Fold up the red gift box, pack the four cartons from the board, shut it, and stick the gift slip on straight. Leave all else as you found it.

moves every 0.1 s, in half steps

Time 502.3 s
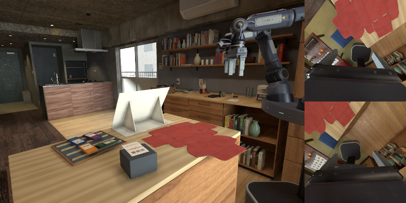C511 R634507555500600500504500600110e704435588 L606507474500600500504500600110e681441452

hold
hold
hold
R494528481496478506460 L507544480524488512460
R489560461491458510460 L509590459546476522460
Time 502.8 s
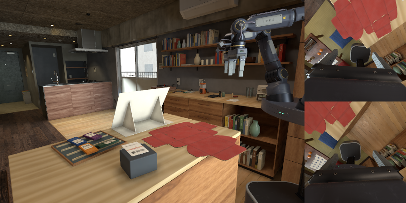C511 R633509554499600499498501600110e704435588 L607510474497600506501494600110e683441449

R486574450489448511460 L512610443556470527460
R484570450488448513500 L511608448559470528500
R486568456488450513500 L509602449556470527500
R489566457488452513460 L509596449552470526460
R487562458489454511460 L509590449549472525470
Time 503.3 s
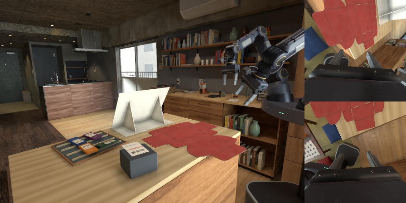C511 R630526543492599488456508590073e695438587 L609536462471584546485449584073e691444430

R488560460489456511460 L509590449548472524500
R488562460489456511460 L508592445551472525500
R489566457490452513460 L509594442554470526500
R488568455490450513460 L509592438554470528500
R489570453488448513460 L512598433555468529500
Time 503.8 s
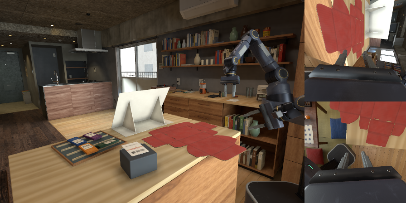C511 R625546530491596473419508558032e681445587 L611563445438542566484410541050e692474399

R490566454487450512468 L509596438553470530500
R489568457487450512500 L504600446552472526500
R489568457488450513500 L490604470541478520500
R489570457488450513500 L470610501524486512500
R494552468491462510500 L467582520510494504500
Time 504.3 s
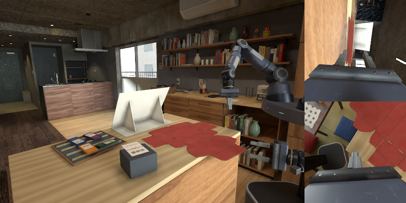C511 R622564517496592460401502514000e663462588 L609591434419501559500400501050e696524387

R498526486495480504500 L481542516
R501502497
L503498501
hold
hold
hold
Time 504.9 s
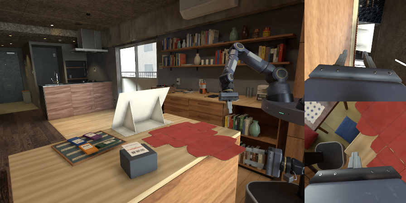C511 R622568515498591458400501505000e659466589 L606596436418500558500400500050e693530389

R503498503 L502494504
hold
hold
R502498504
hold
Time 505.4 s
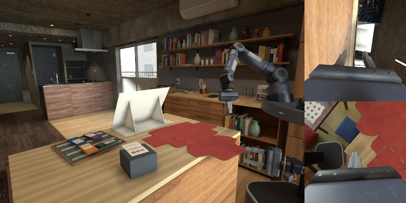C511 R622568515498591458400501505000e660466589 L606596436419500558500400500050e693530389

L498498505
L473500524
L449502544
L440502550
L451500539
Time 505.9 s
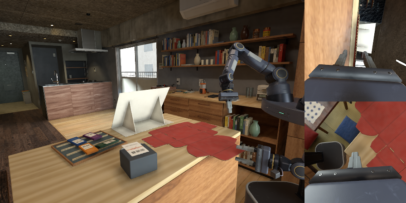C511 R622568515498591458400501505000e660466589 L597597444419500558500400500050e687533392

L472498522
hold
hold
hold
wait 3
L503498503
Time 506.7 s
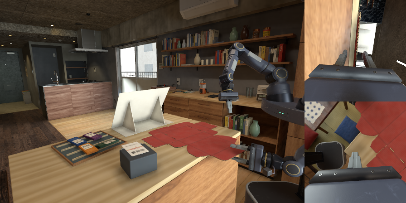C511 R622568515498591458400501505000e660466589 L593597446419500558500400500050e685534393

hold
L503498501
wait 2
L503498501500500500460
L503498501500500500460
L501498502500500500460
L501498502
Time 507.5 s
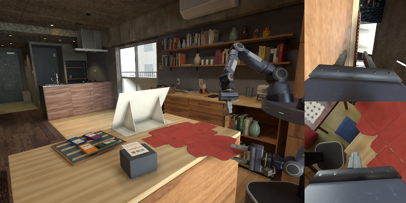C511 R622568515498591458400501505000e660466589 L593597446419500558500400500044e685534393

hold
L503498501498500501463
hold
hold
hold
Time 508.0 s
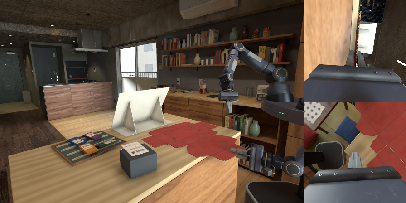C511 R622568515498591458400501505000e660466589 L594597446419500558500400500010e685534393

hold
hold
hold
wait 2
L505490502479498485500
L513480501455500469500
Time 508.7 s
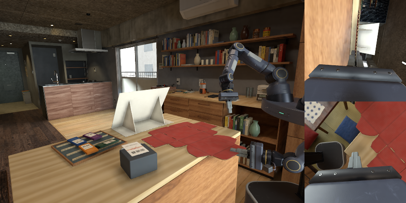C511 R622568515498591458400501505000e660466589 L594596446418506557496400505002e685531392

L529476492444508462500
L534480484442518463500
L514486471441530466500
L484486461438540469500
L465484460436544474500
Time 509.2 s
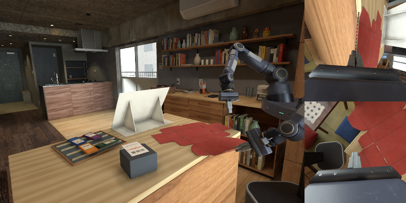C511 R622568515498591458400501505000e660466589 L596591439443563553476426562002e674491400

L460486471435544479500
L458488482431544485500
L456492492430544492500
L454494504430544498500
L455496512432544502500
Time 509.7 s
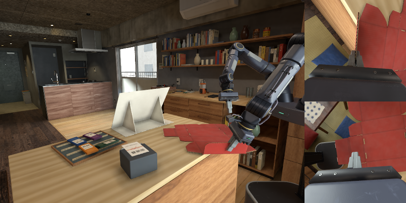C511 R622568515498591458400501505000e660465589 L586589435466590527500472596002e655476432

L454496521447544507500
L456498529462546507500
L457502533475546508500
L457502539485546506500e479528524
L460500546493544505500e481530516
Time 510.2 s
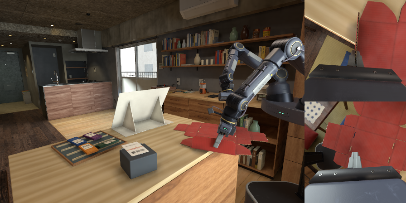C511 R622568515498591458400500505000e660465589 L572589443468594511545504589002e647478448

L462500554493544505500e483530516
L465500562494542507500
L466498570494544507500
L469498577494544507500
L473498582495542509500
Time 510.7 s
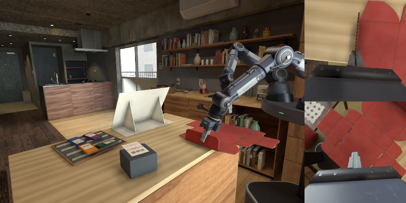C511 R622568515498591458400501505000e660465589 L563589462471594519577511563002e643486453

L480500588497542508500
L484500593497542508500
L486500598497544508500
R503506501 L487498600499542509500
R502540499 L488498602499542509500
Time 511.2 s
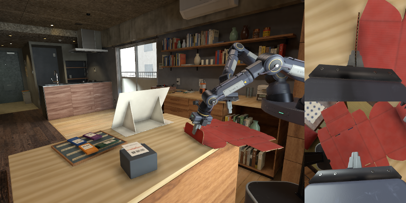C511 R622568515498591458400500505000e659466589 L558589485475593527594517531002e640493461

R502578499 L488498602499542509500
R503592501 L490502593499538509500
R503588501 L493506578502530510500
R502570499 L499508561502522510500
R502556499 L501506551501518508500
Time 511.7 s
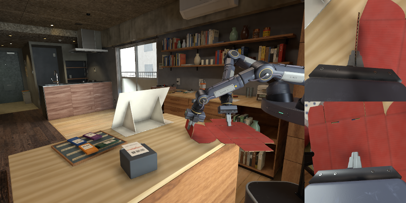C511 R622591515499591458400501505000e651479585 L556590508478591534597524499002e638502471

R503542501 L501504530502512506500
R503530501
R500514500
hold
hold
L502502499503500501540
